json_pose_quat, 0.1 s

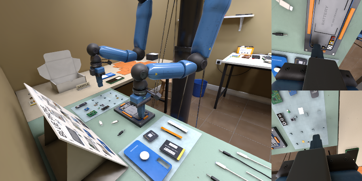R 451 -294 902, 0 0 -100, 0 -100 0, 0. L 452 70 841, 0 0 -100, -100 1 0, 0. Base. Camera 834 442 1252, -61 -64 -46, -70 71 -6
{"right": {"position": [0.451, -0.294, 0.902], "rotation": [0.001, -1.000, 0.002, 0.000], "gripper": 0.000}, "left": {"position": [0.452, 0.070, 0.841], "rotation": [0.000, -0.705, 0.709, -0.002], "gripper": 0.000}, "base": [0.000, 0.000, 0.000]}

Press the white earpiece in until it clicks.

{"left": {"position": [0.452, 0.070, 0.832]}}
